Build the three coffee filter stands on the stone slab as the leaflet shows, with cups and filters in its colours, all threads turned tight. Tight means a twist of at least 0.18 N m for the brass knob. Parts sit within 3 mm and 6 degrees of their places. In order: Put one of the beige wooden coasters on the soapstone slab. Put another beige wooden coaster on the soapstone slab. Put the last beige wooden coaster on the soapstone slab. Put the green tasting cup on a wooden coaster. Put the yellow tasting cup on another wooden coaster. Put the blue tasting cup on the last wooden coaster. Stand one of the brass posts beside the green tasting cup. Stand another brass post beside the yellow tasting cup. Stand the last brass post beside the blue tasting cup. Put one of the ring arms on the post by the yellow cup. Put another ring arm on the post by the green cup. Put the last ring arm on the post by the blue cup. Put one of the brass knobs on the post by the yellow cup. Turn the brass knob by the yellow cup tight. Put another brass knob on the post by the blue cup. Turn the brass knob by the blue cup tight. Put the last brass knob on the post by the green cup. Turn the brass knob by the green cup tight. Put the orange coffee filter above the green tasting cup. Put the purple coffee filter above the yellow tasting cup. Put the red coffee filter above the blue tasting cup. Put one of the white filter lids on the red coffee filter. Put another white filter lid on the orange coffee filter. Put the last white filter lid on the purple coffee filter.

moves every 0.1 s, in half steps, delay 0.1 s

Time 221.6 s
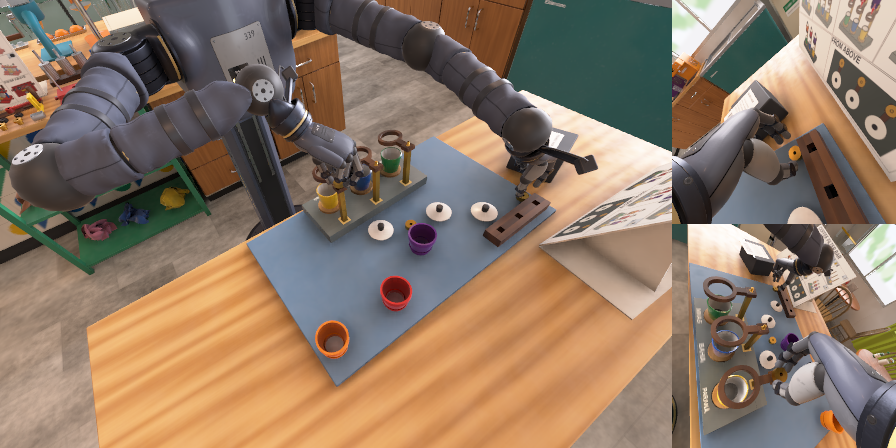C552 R491604365499600500597501477018t514530624i524561625m506563625r490542556l478541551e396562332 L596632376500600500421501439036t515479624i524428625m506428626r490460566l479461560e542575434

R501500502498576501500
R501500502498550501500t502507498i499497499m500496499e549484509
R500500500t500499500i500499500m500499500
R497500499499488503500t500499500i500502500m500502500
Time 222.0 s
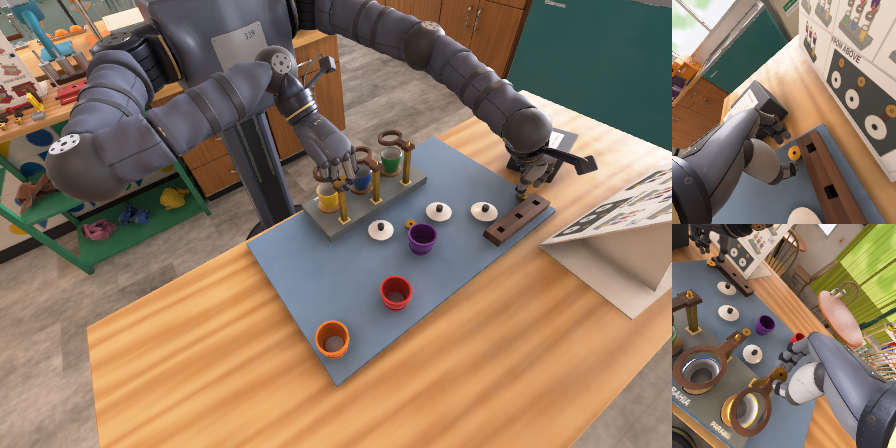C552 R491604365501600500571500429018t514530624i524561625m506563625r490543556l478541551e408561334 L597632377500600500421500439036t515479624i524428625m506428626r490460566l479461560e542575434

R497500499501456502500t500498500i500503500m500503500
R497500499501430502500t500497500i500504500m500504500e440504488
R499500498501414502500t500492500i500510500m500508500r500498502l500499501e435496491 Le501502502
R499500498500406500500t501494500m500506500r500499503l501497503e442494494 Le501498502
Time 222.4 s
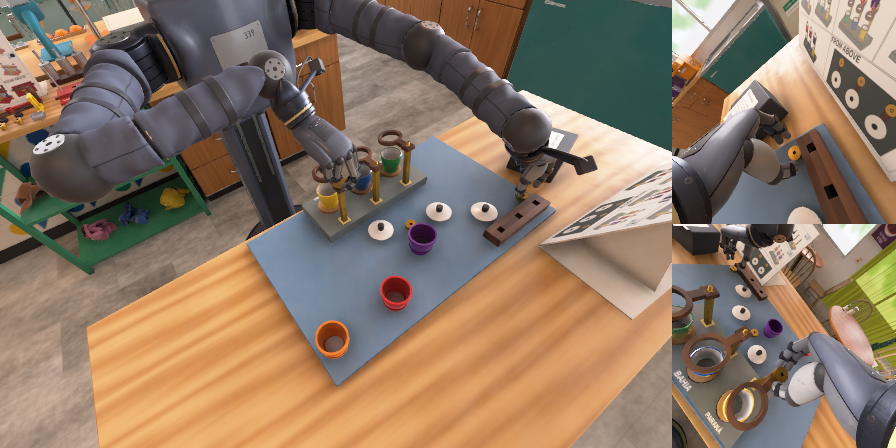C552 R491604365499600500591501459025t514526624i524565626m506567625r490543556l478541551e398560332 L596632376500600500421501439036t515479624i524428625m506428626r490460566l479461560e542575434

R500498500502408499500i500506500r500498507l501498505
R500498500502412499500r500500505
R501500497502412499500m501501500r500499503
R501500497502412499500r500500502l500500502
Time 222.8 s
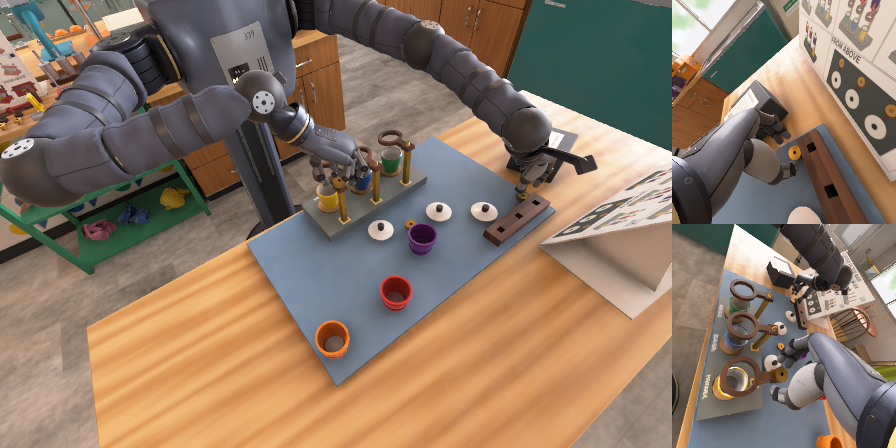C552 R491604365499600499598502518036t515521624i524573626m506572625r490541562l479539556e393561331 L596632377500600500421500439036t515479624i524428625m506428626r490460566l479461560e542575434

R500500500502410499500e534516504
R502500499502402499500r500500502l500500502 Le498506501
R502500499500394500500r500500502
R503500501501388502500l500500502e595508522
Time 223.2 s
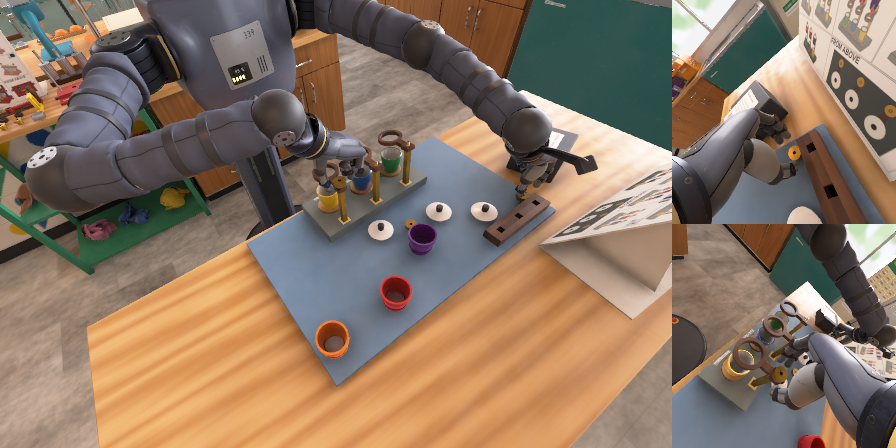C552 R491604364500600500565501576037t515521624i524573626m507573625r490541564l478539558e401565332 L596632376501600500421501439036t515479624i524428625m506428626r490460566l479461560e541575434

R503500501501386502500t500501500i500498500m500498500r500499502
R501500502500398500500t500510500i500489500m500490500
R498500501500416500500t500512500i500487500m500488500e572490531
R498498501498448501500t500511500i500491500m500488500
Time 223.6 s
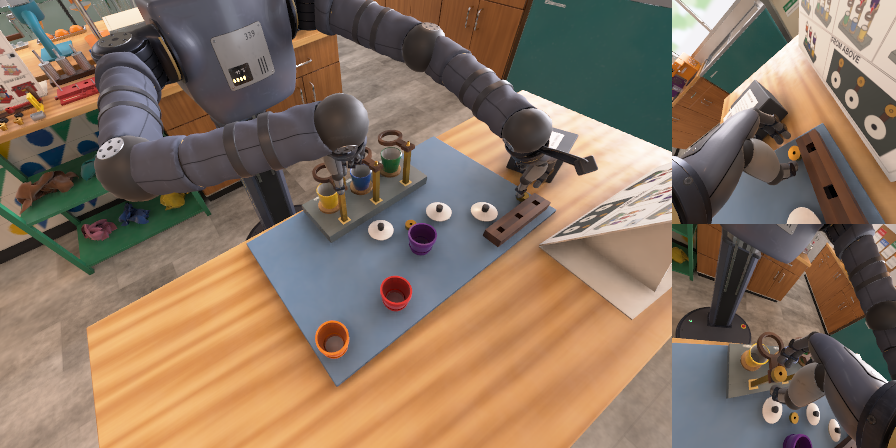C552 R491604364500600501489499599032t515523624i524570626m507570625r490540566l478539560e421566338 L597632376500600500421500439036t515479624i524428625m506428626r490460566l479461560e541575434

R500498500498478501500t500501500i500498499m500495500
R499500498t500504499i499496499m499499499
Rt501510497i499494498m499498498r500500497l501501498
Rt501512497m499497498
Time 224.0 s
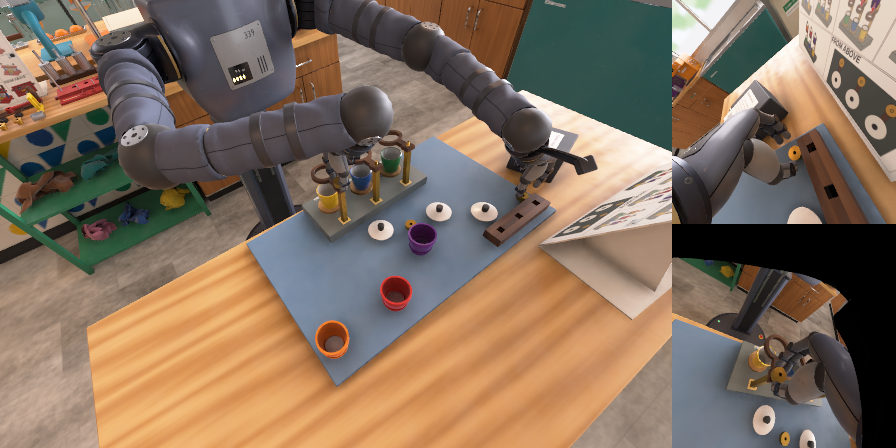C552 R491604364500600501466499594020t515527625i524563626m507562626r490540566l478539560e427565341 L596632377500600500421500439036t515479624i524428625m506428626r490460566l479461560e541575434

Rt501512497i499493498m500495498r500500497l501501497
R500500500498510501500m500494498r500500497
R500500500498536501500t501512497r500500497l500500498
R497500499499564498500r500500497l500500498
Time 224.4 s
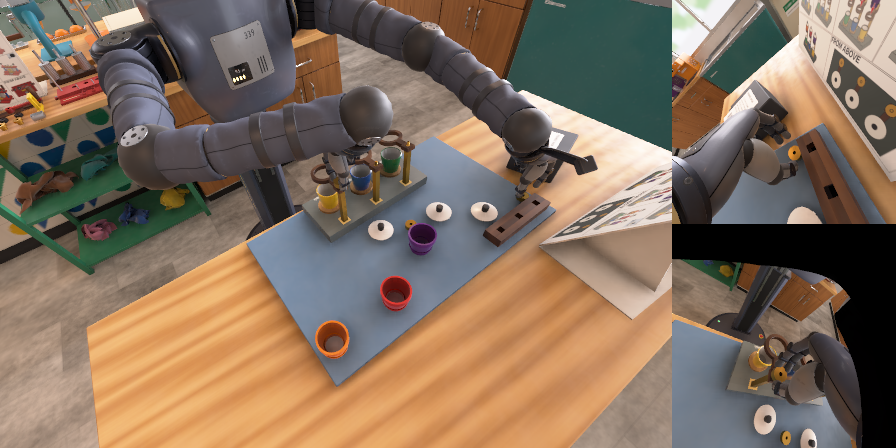C552 R491604364499600500468500595018t515529624i524562626m506562625r490540563l479540557e426565341 L596632377500600500421500439036t515479624i524428625m506428626r490460566l479461560e541575434

R496500497499590498500t502513496i498493498r500500497l500500498e417504466
R496500497500608500500t502515496i498492498m500494498l500501498
R498500501500616500500m500493497r500501497l500501498
R499500503499614498500t503515496l500501498e409478480
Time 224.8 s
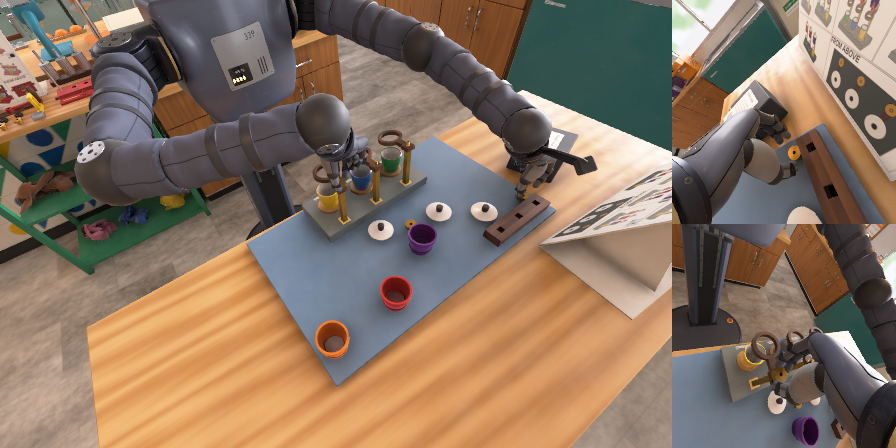C552 R491604364499600499530501595018t514529624i524562626m506562625r491540559l479540554e411566335 L596632376500600500421501439036t515479624i524428625m506428626r490460566l479461560e541576434

R498500501499602498500l500501498e426456486
R498500501501592497500r499501499l500501498
R498500501501586497500
R499500503499584498500e484476500
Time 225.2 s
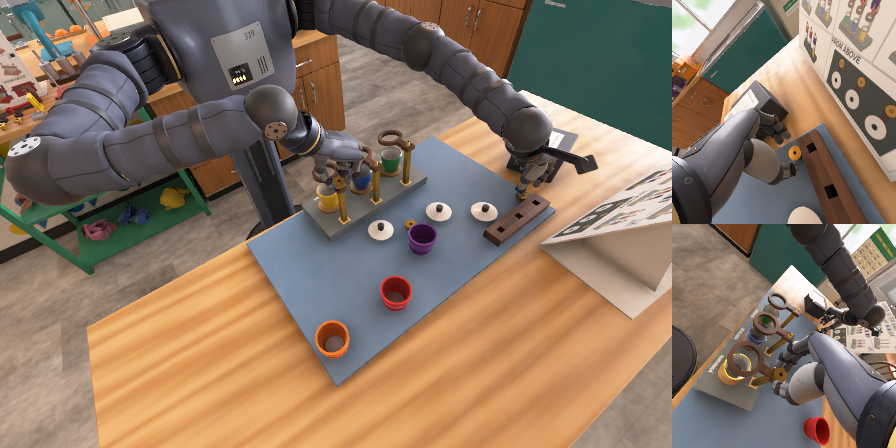C552 R491604364499600500592501540018t514529624i524561626m507562625r490541557l478542551e393557331 L596632377500600500421500439036t515479624i524428625m506428626r490460566l479461560e541575434

R499500503497582499500r500501499e507514501
R501502502498590501500e531556501 Le500498500
R501500502500604500500e553550505
R500500500499600498500
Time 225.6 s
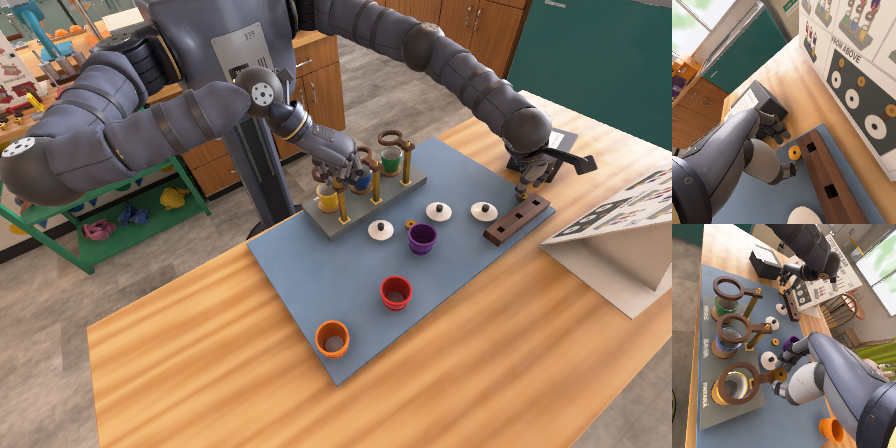C552 R491604365499600500599501485018t514529624i524561626m507562625r490542556l478542551e395562332 L596632377500600500421500439036t515479624i524428625m506428626r490460566l479461560e542575434

R501500502497584499500r500501500
R501500502498554501500t501507498i499496499m500497499e552480510
Rt500499500i500501500m500501500r500499500
R499500498499484503500t500498500i500502500m500502500r500499500
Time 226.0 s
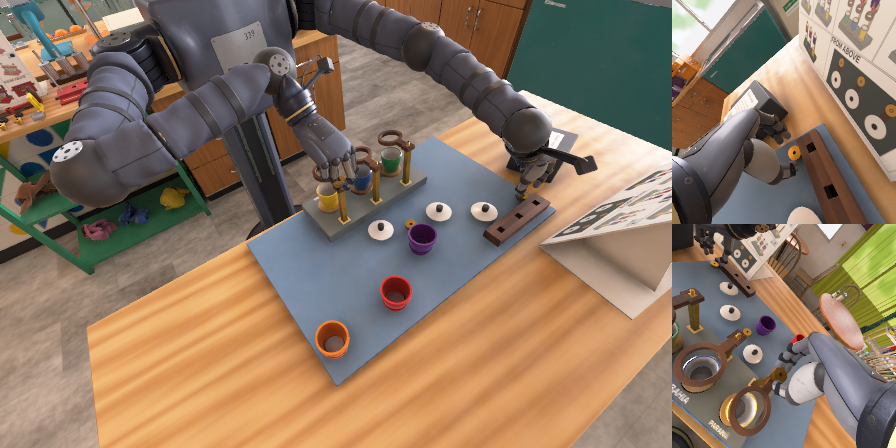C552 R491604365501600500573499431018t514529624i524561626m507562625r490543556l478542551e407563334 L596632377500600500421500439036t515479624i524428625m506428626r490460566l479461560e541575434

R497500499501452502500t500497500i500503500m500503500
R497500499501430502500t500497500i500504500m500504500
R498500501501414502500t500493500i500510500m500508500r500499502l500499502e437494490
R500500500500406500500t501495500m500507500r500499504l500499503
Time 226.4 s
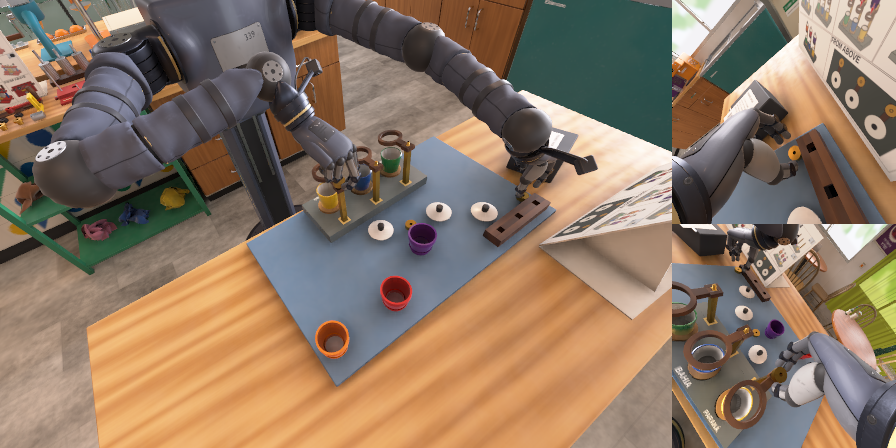C552 R491604365499600500590501455025t514525624i524565626m507566625r490542556l478542551e401563332 L596632376500600500421500439036t515479624i524428625m506428626r490460566l479461560e542576434

R499498498502408499500l501498506
R499500498502410499500r500499506l500499504
R501500497502410499500l500500503
R502500499502410499500r500500504l500500502e524512502
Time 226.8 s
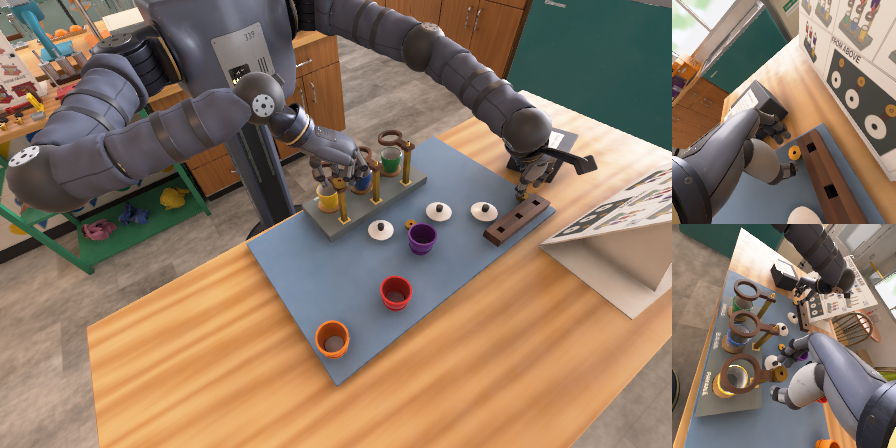C552 R491604365499600499597501522037t515521624i524573626m507572625r490541561l478540556e393564331 L596632377500600500421500439036t515479624i524428625m506428626r490460566l479461560e542576434

R502500499503410501500r500500502
R502498499501400502500i500499500r500500502e568512510
R501500502500390500500l500500501
R501500502502386499500
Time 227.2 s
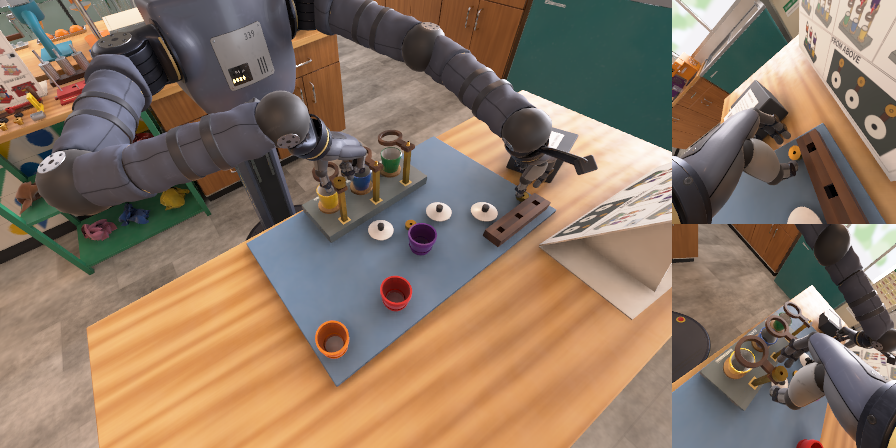C552 R491604364499600499560501580038t515520624i524573626m507573625r490540565l478540558e402567333 L596632377501600500421501439036t515479624i524428625m506428626r490460566l479461560e542575434

R501500502501388502500t500505500i500494500m500495500l501499502e598494532
R501498502500404500500t500512500i500486500m500488500l501499501
R500498500498426501500t500512500i500487499m500488500
R499500498498458501500t500511500m500494500
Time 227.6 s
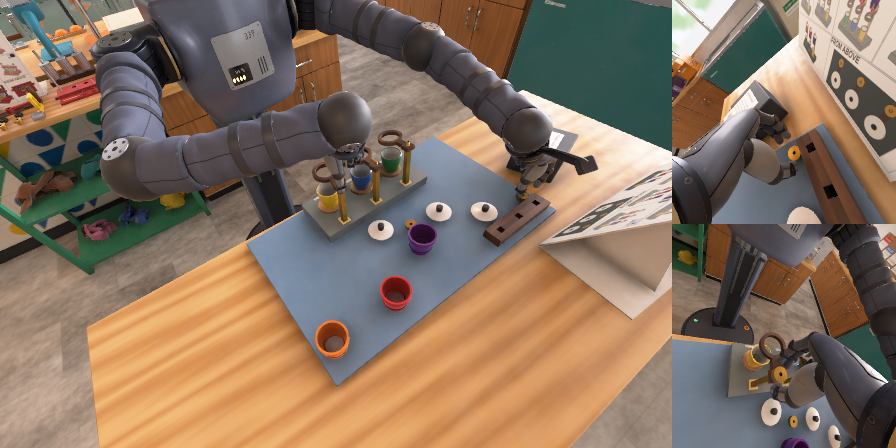C552 R491604364500600500484500599028t515525625i524567626m507568626r490540566l479539560e422567339 L596632376500600500421500439036t515479624i524428625m506428626r490460566l479461560e541575434

R499500498498484501500t500501499
Rt501507497i499494498m499498498r500500499l500500499
Rt501512496i498491497m499495497r500500497l500500497
Rt502516495i498491497m499494497
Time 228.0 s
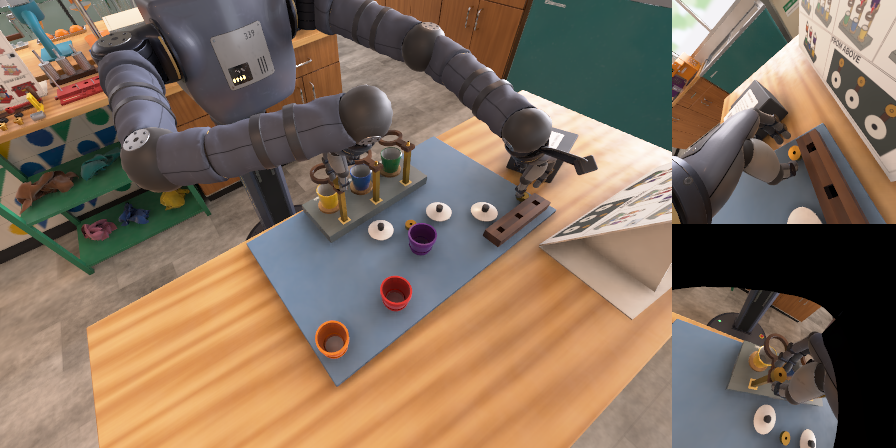C552 R491604364500600500466500594020t515528625i524562626m507562626r490540566l479539559e427566341 L596632376500600500421500439036t515479624i524428625m506428626r490460566l479461560e541575434

R501500502500504500500t502518495i498489497m500493498r500500497
R501500502500520500500t503527490i497485495m500489496r500500497l501501498
R500500500500538500500t503529489i497483494m500489495l501501498e466502485
R497500499500556500500t504530488i497482493m499487494r500500497l501501498
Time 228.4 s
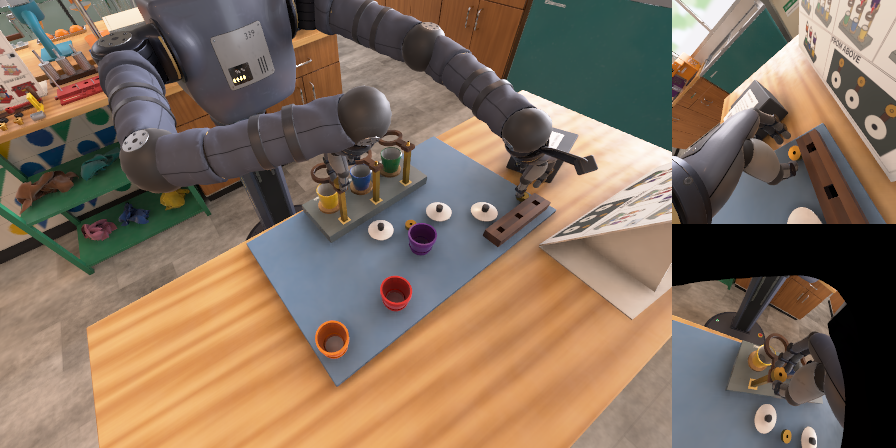C552 R491604365500600500472500596017t514529624i524561626m506561625r490540562l479539556e426567341 L596632377500600500421500439036t515479624i524428625m506428626r490460566l479461560e541575434

R497500499500570500500r500500497l500500498
R497500499500576500500l500500498e431500475
R500500500499576498500
R500500500499576498500t506528489i496483494m500488494r499501498l500501498
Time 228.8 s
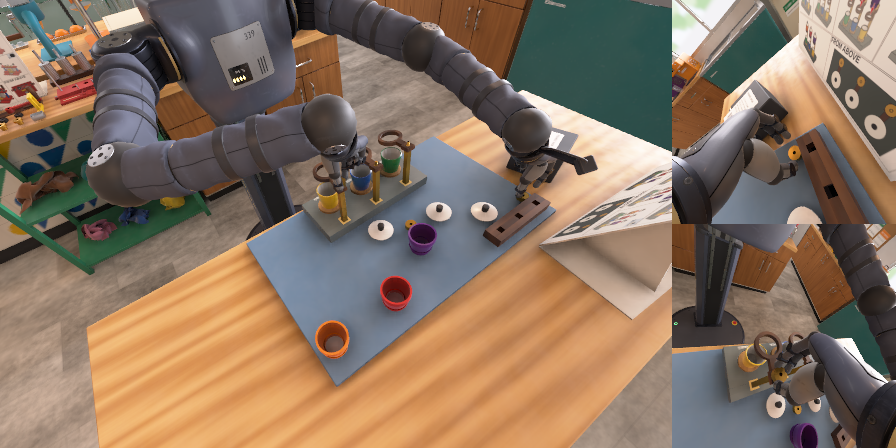C552 R491604364499600500520500598016t513530624i525561626m506561625r491540559l479540553e413567336 L596632376500600500421500439036t515479624i524428625m506428626r490460566l479461560e541575434

R498500501499576498500
R497500499500576500500t506527490i496484494m500488495
R497500499500576500500t506526490m499489495r500502499l500501499e449476492
R498500501499576498500
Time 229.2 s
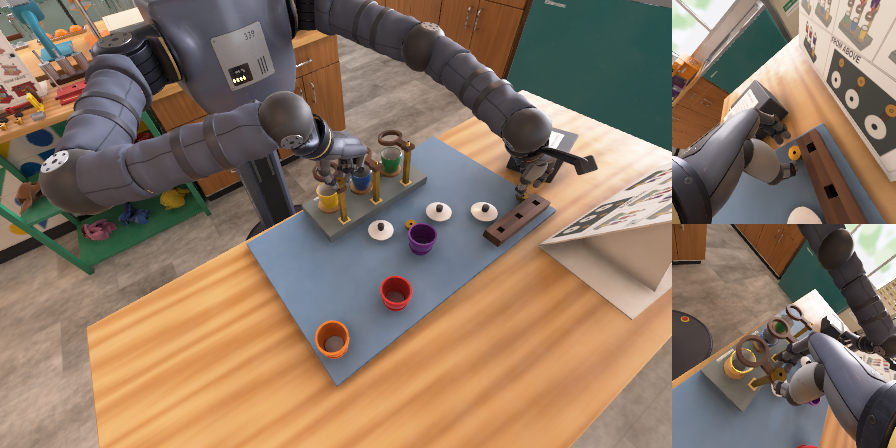C552 R491604364499600500575501566016t513530624i524561626m507561625r490541557l478541552e397564332 L596632377500600500421500439036t515479624i524428625m506428626r490460566l479461560e542576434

R498500501499576498500t507525491i497485494
R498500501500576500500r500501499
R500500500500576500500m500490496
R501500502498578501500
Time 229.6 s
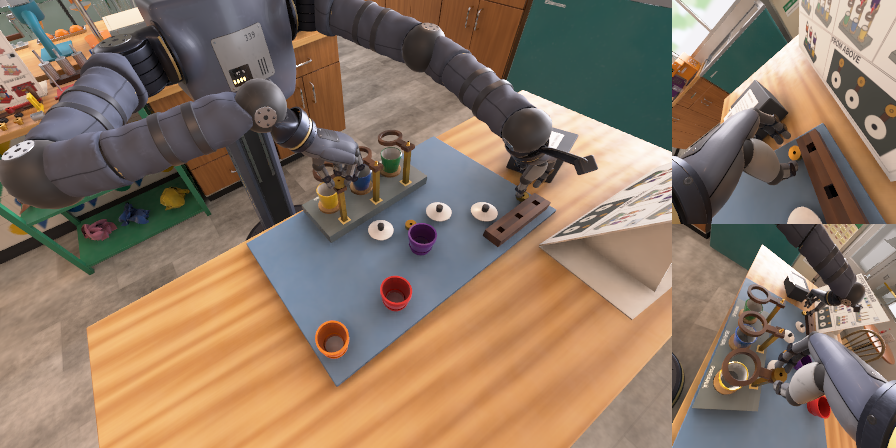C552 R491604365499600500597500523016t512530624i524561626m506561625r490542556l478542551e393560331 L596632377500600500421500439036t515479624i524428625m506428626r490460566l479461560e542576434

R499500503498578501500
R499500503500578500500t510525492m499488495
R500500500498576501500t512525491i497486495m499486494
R500500500498564501500t510522493i498491497m499486494
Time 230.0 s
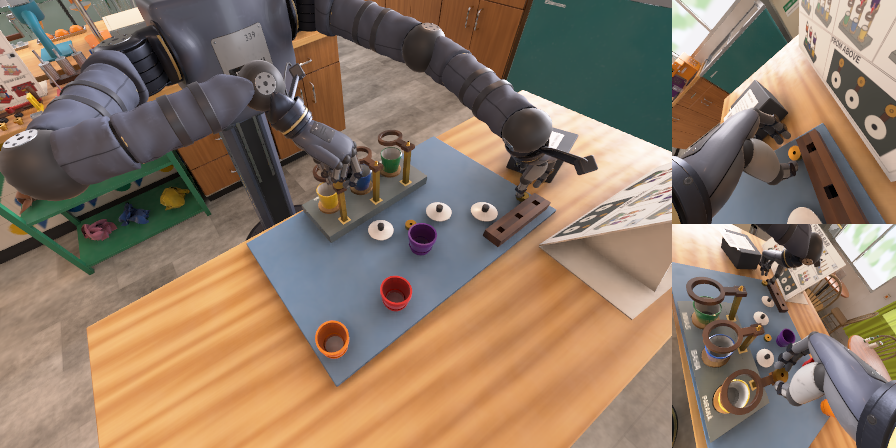C552 R491604365500600501594500466016t512530624i524558625m507564626r490543556l478542551e398557332 L596632377500600500421500439036t515479624i524428625m506428626r490460566l479461560e542576434

R499498498498550501500t510524491i498491496m498485493
R499498498500530500500t510525491i498490497m498484493
Rm498483493
Rt511526490i498490496m499482492
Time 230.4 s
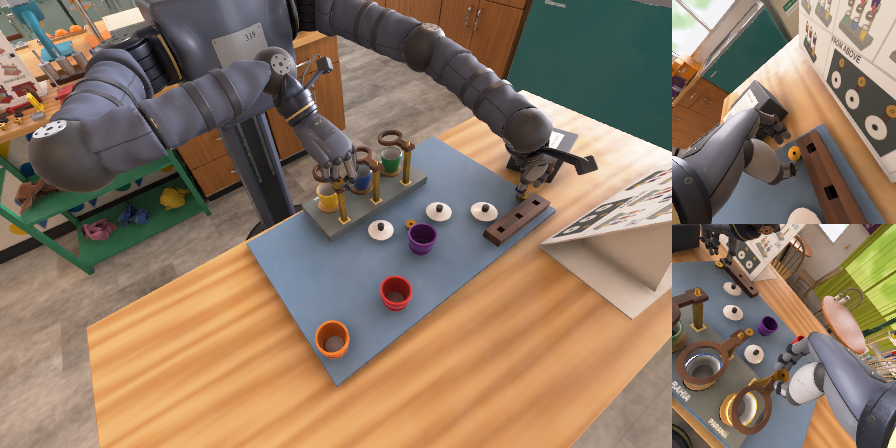C552 R491604365500600500576500435016t512530624i524557625m506565626r490543556l478542551e406556333 L597632377500600500421500439036t515479624i524428625m506428626r490460566l479461560e542576434

R497500499500498500500
R499500498500478500500t511525491m500483493e479494496
R499500498501456502500
R497500499501446502500
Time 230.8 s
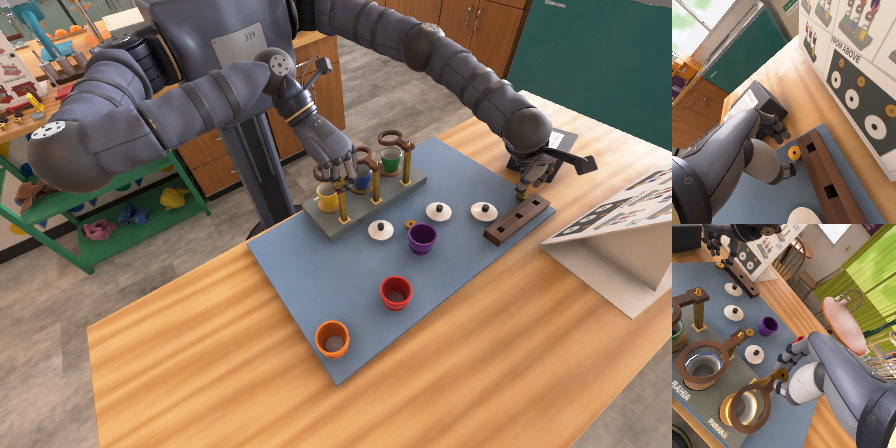C552 R491604365500600500580500440015t514531624i525558625m506564626r490543556l478542551e405556333 L596632377500600500421500439036t515479624i524428625m506428626r490460566l479461560e542575434

R497498499500448500500t505519494i497492497m499488495
R500498500500466500500t500507498i499497499m499497499
R500500500502484499500t496500500i501500500m500502501
Rt496498500i501501500m500504501
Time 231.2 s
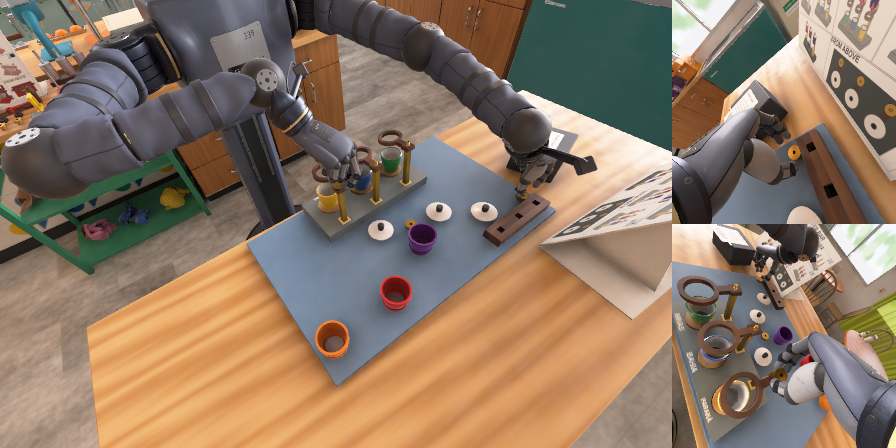C552 R491604365499600499595501470016t519530624i524559625m506562626r490543556l478542551e398557332 L596632376500600500421501439036t515479624i524428625m506428626r490460566l479461560e541575434

Rt497497500i500502500m500505500
Rt499496499i500504499m500505499
Rt500491500i499512500m500508499r500499504l500498504
Rt500494500m500506500r500499503l500499503
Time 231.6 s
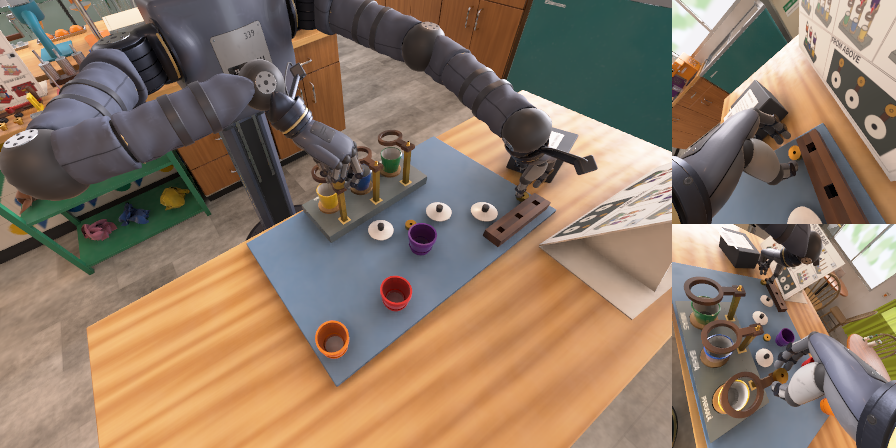C552 R491604365500600500596500472023t515526624i525561625m506567626r490543556l478542551e397557332 L596632376500600500421500439036t515479624i524428625m506428626r490460566l479461560e541575434

Rr500498507l501498506
Ri499503500r500499504l500500503
R500496500t500497500i499504500m500502500l500500503 L500502500
R499478498t500489500i500512500m500511499r500500502l500500502 L500512500
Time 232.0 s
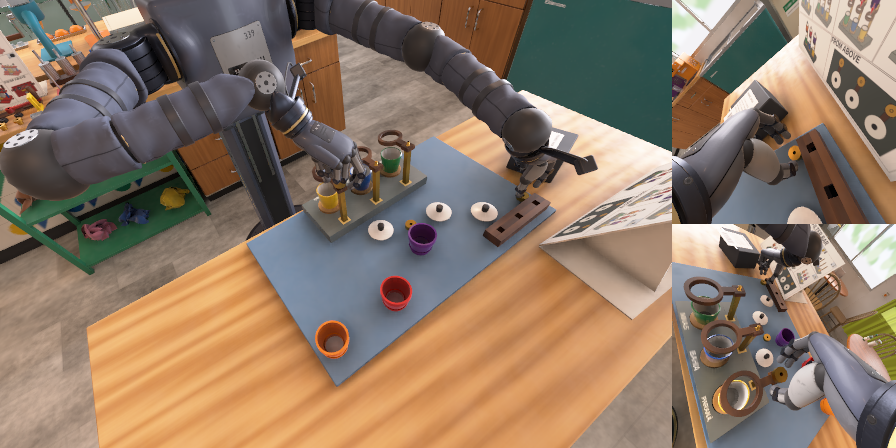C552 R491604365500600500596500472037t515521624i524572626m506573626r490541562l479540556e397557332 L596632377500600500421500439036t515479624i524428625m506428626r490460566l479461560e541575434

R500460491t500484500i500517500m500516499r500500502 L499524503
R495462459500502500500r500500502 L499526503
R492476424500504500500m500507500r500500502l500500501 L500522500t500495500i500503501m500505500
R489494403500504500500t500497500e458498498 L499512498t500487500i500511501m500512500
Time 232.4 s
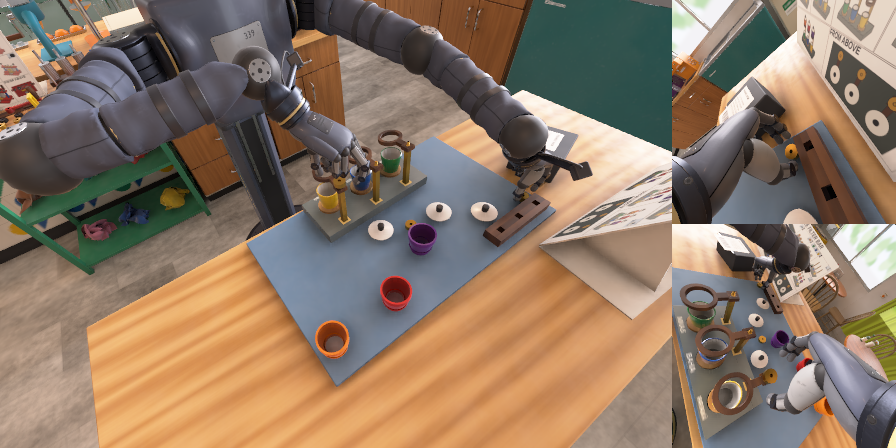C552 R491598361500600500596500471066t515507624i524588626m506588625r490541564l478540558e395555332 L596636377500600500421500439036t515479624i524428625m506428626r490460566l479461560e541577434

R489506394500504500500 L499506498i500512500
R490510393499504498500l501499501 Lt500496499i499503499m500503499
R491512395499504498500 L501502502t501494498i499502498m500502498r500500498l500500498
R489514394500504500500 Lt501488496i499504498m500504497r500500497l501500497
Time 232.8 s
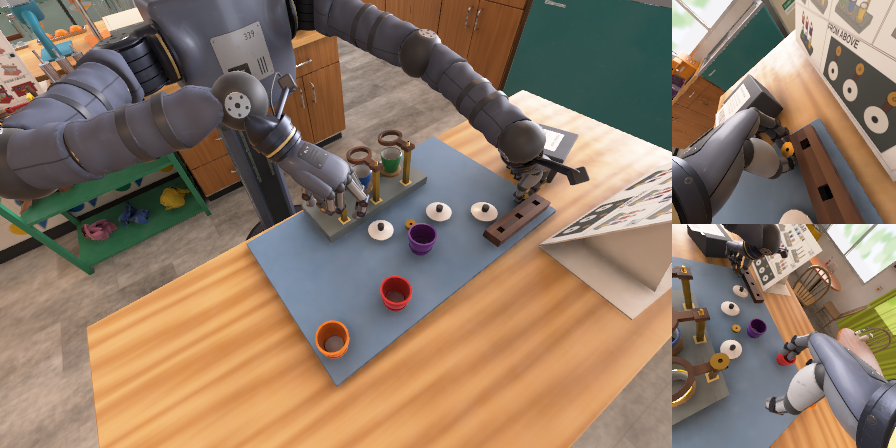C552 R489598339500600500595500468071t515504624i524590626m506590625r490541566l478540559e387556331 L596638377501600500421501439019t515471625i524436626m506437626r490460566l479461560e540578433

R488512392500506500500 Lt502487496i499506498m500505498r500500497
R490512393 Lt501487496i499507498m500506498r500500497l501499497
R491514397497504499500e509506500 Li499508498r500500497
R492528408497504499500e509508500 Lr500500497l501500498
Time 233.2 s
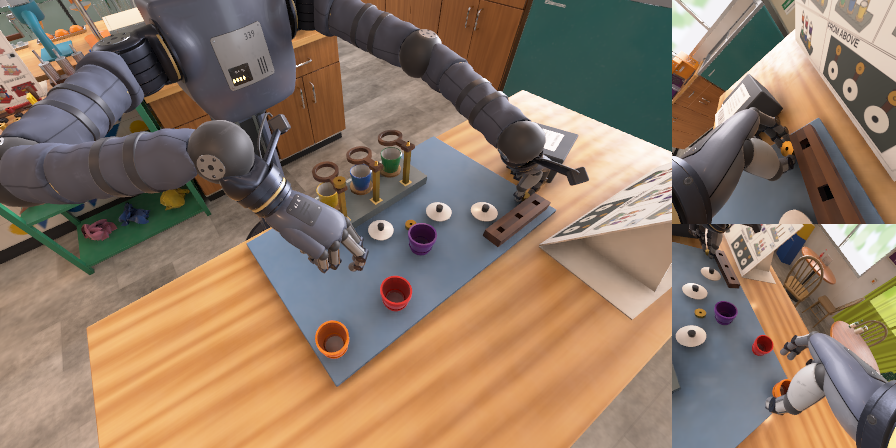C552 R487601315500600501594500465071t515504624i524590626m506590625r490541566l479539560e384559331 L596638377500600500421500439018t515469624i524435625m506437625r490460563l479461557e540578433

R494546423498504501500 Lr500500497l500500498
R494562444500504500500
R495566462 Lr500499497l500500498
R497560479
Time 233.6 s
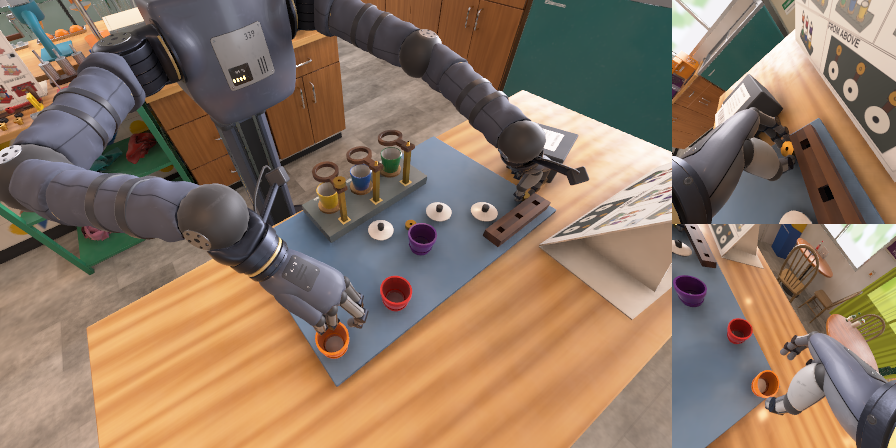C552 R485612297500600501593501463071t515504624i524590626m506590625r490541566l479539560e388565331 L596638377500600500421500439017t515469624i524435625m506438625r490460559l479460554e540578433

R500548491 Ll500499498
R501532497
R500518500 Lr500499499
R500510500
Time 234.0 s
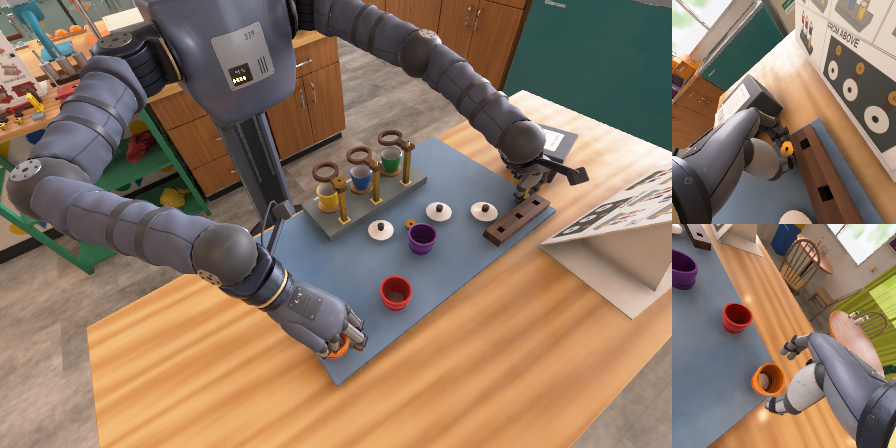C552 R485621295500600500593500463071t515504624i524590626m506590625r490541566l479539560e388568332 L596638377500600500421500439017t515469624i524435625m506438625r490459557l478459552e540578433

Lr499499499l500499499
hold
R498500501
Lt502488497r500498499
hold
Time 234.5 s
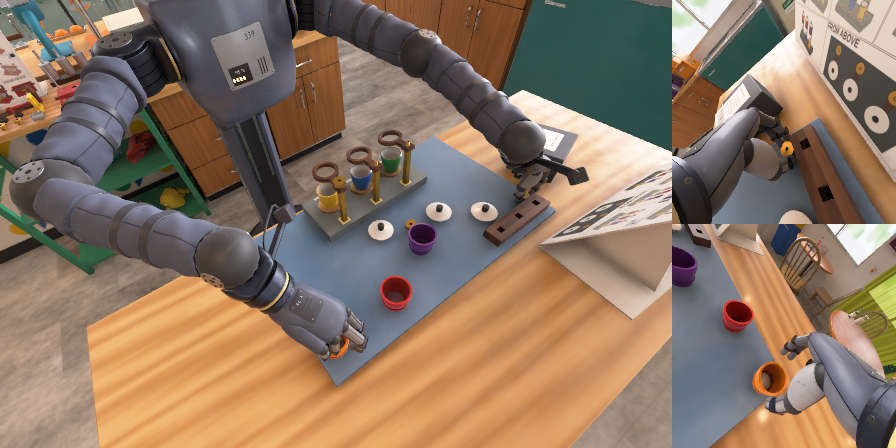C552 R485622295500600500593500462071t515504624i524590626m506590625r490541566l479539560e388569332 L596638377500600500421500439017t515469624i524435625m506438625r490458556l478458551e540578433

L500496500
L498478501
L496454500
L484428500
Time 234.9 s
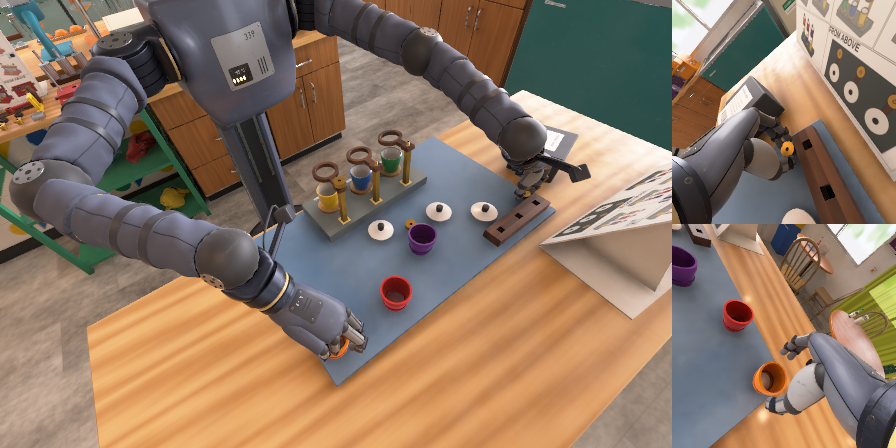C552 R485623295500600500593500462071t515504624i524590626m506590625r490541566l479539560e388569332 L596633377501600500421501439018t515469624i524435625m506438625r490457555l478458551e542576434

L466416501500502500500
L439428502500504500500e528472533
L412448503500504500500
L399460504500506500500e517486522
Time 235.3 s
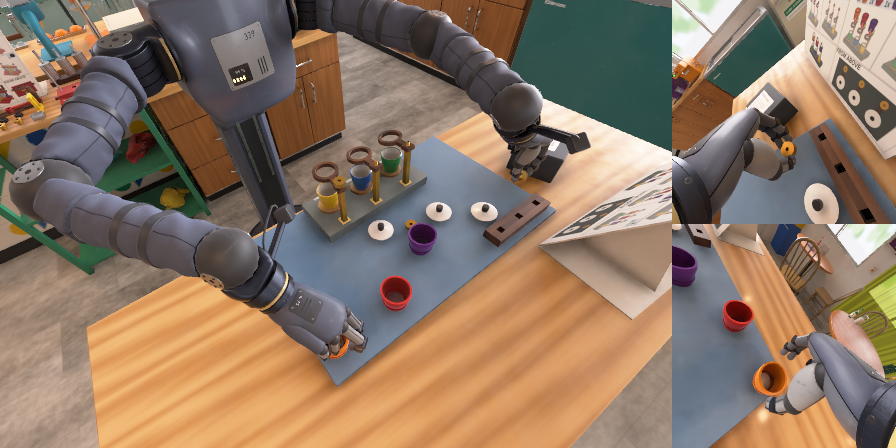C552 R485622295500600500593500462071t515504624i524590626m506590625r490541566l479539560e388569332 L586619377501600500420501441017t515469624i524435625m506438625r490457555l478458551e546572440

L396468503501506502500e510476510
L394470502501506502500e506454503
L394470502501506502500e502436495
Re500498500 L394470502502506503500e493430488
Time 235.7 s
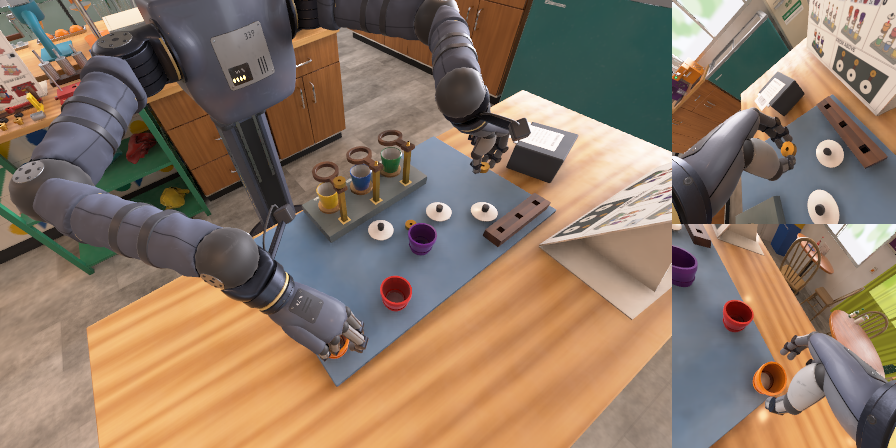C552 R485622295500600500593500463071t515504624i524590626m506590625r490541566l479539560e388569332 L561611377502600499417501445017t515469624i524435625m506438625r490457555l478458551e549562443

L394470502502506503500e486434478
L395470504501506502500e481436479
L394468502501506502500e473434472
L394468502501506502500e463428466
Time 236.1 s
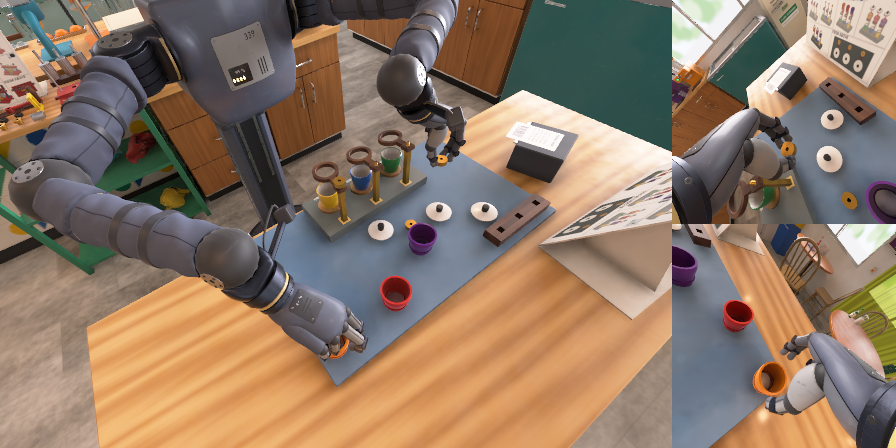C552 R485623295500600500593500462071t515504624i524590626m506590625r490541566l479539560e388569332 L541606378502600499414501448017t515469624i524435625m506438625r490457555l478458551e546552440

L394470502501506502500e455426465
L401476503501504502500e452432467
L414482502501504502500e451438470
L432492501501504502500e457452476
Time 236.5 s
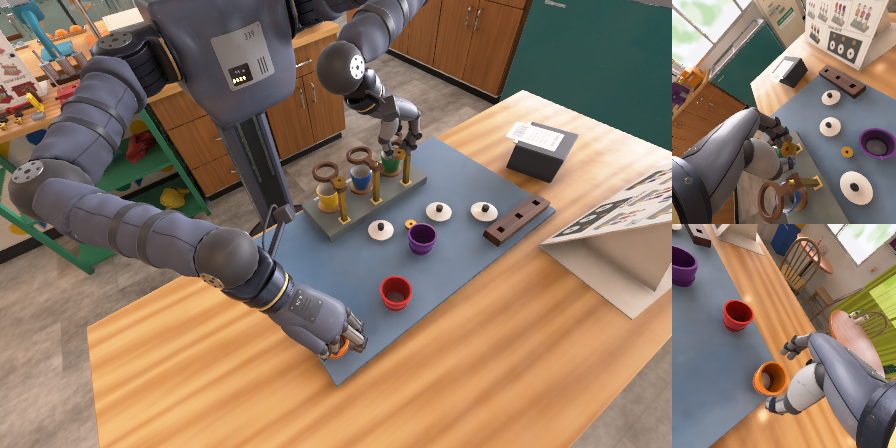C552 R485622295500600500593500462071t515504624i524590626m506590625r490541566l479539560e388569332 L520600378502600500412501452017t515469624i524435625m506438625r490457555l478458551e538536433

L453500501e465464483
L471504502501502502500e475476489
L487506501e484482495
L496506500e489488497
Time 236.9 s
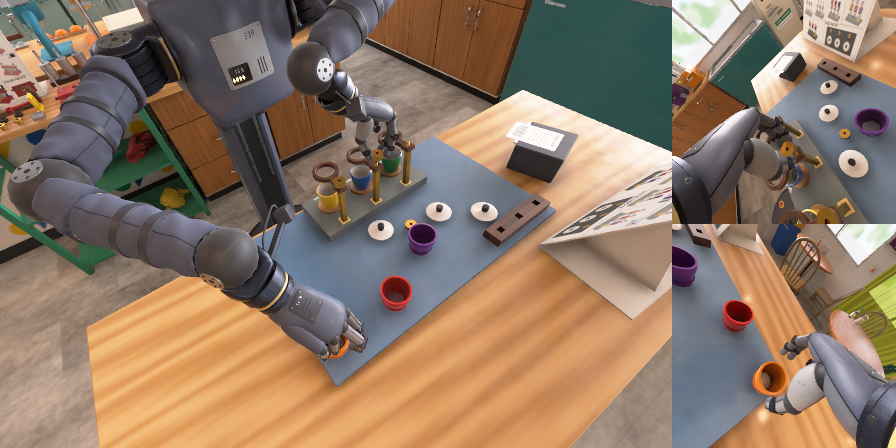C552 R485622295500600500593500462071t515504624i524590626m506590625r490541566l479539560e388569332 L510600378501600500412501453017t515469624i524435625m506438625r490457555l478458551e530528429

Le493490499
R500498500 L500500500
hold
hold
hold
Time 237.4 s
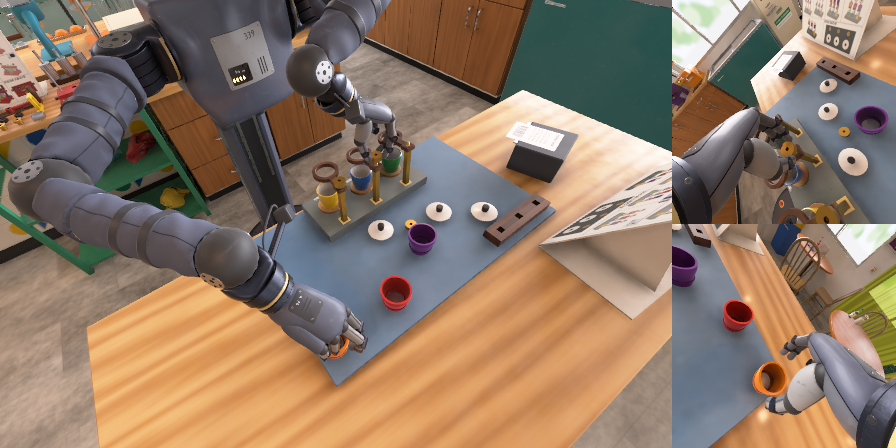C552 R485622295500600500593500462071t515504624i524590626m506590625r490541566l479539560e388569332 L510601378501600500411501453017t515469624i524435625m506438625r490457555l478458551e528526428

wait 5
L498502501
L499502503
L499504503t501487496i498507498m500505498
L501506502
L500506500
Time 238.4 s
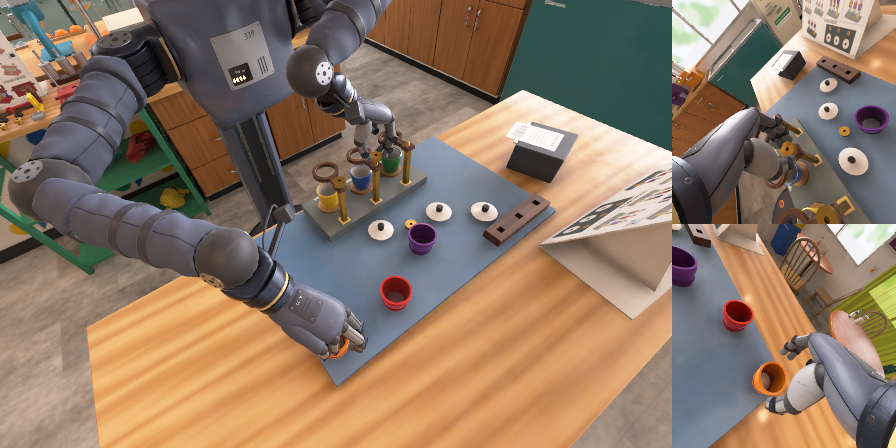C552 R485622295500600500593500462071t515504624i524590626m506590625r490541566l479539560e388569332 L510601378501600500411501453018t515469624i524435625m506438625r490457555l478458551e528527428

L500506500
L500506500
L500506500
L500506500
